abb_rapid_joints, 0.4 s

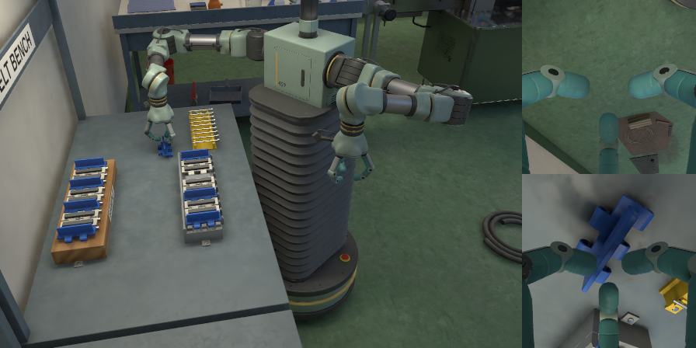R joints 90 60 -99 111 -123 98 54, 449 -324 50, 0 0 -100, -84 54 0, 25, tips 0 -20 132, 18 10 133, -18 10 132. L joints 123 79 -108 119 -121 124 -129, 360 418 192, 0 0 -100, -58 -81 -1, 36, tips 0 26 132, 23 -13 132, -22 -13 132. Torso joints 368. Base. Camera 1266 962 942, -59 -56 -58, -69 73 -1
T_ROB_R: MoveAbsJ [90.4,60.1,-99.1,110.8,-123.0,98.0,53.6], vmax, fine, tool0;
T_ROB_R: g_MoveTo 24.6;
T_ROB_R: Set_thumb [0.0,-19.8,132.5];
T_ROB_R: Set_index [17.6,10.1,132.7];
T_ROB_R: Set_middle [-18.1,10.1,132.4];
T_ROB_L: MoveAbsJ [122.8,79.0,-108.0,118.9,-121.2,123.6,-128.7], vmax, fine, tool0;
T_ROB_L: g_MoveTo 35.9;
T_ROB_L: Set_thumb [0.0,25.9,132.2];
T_ROB_L: Set_index [22.5,-13.0,132.2];
T_ROB_L: Set_middle [-22.3,-13.2,132.4];
Set_torso [368.4];
Set_base [0.0,0.0,0.0];

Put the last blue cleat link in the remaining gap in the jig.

T_ROB_R: MoveAbsJ [86.9,59.6,-99.3,110.0,-124.4,94.7,55.1], vmax, fine, tool0;
T_ROB_R: g_MoveTo 18.8;
T_ROB_R: Set_thumb [0.0,-18.6,131.3];
T_ROB_R: Set_index [13.9,7.7,131.3];
T_ROB_R: Set_middle [-14.3,8.9,131.0];
T_ROB_L: g_MoveTo 35.8;
T_ROB_L: Set_thumb [0.0,26.6,132.2];
T_ROB_L: Set_index [22.8,-13.1,132.3];
T_ROB_L: Set_middle [-21.9,-13.5,132.6];
Set_base [0.1,0.2,0.0];
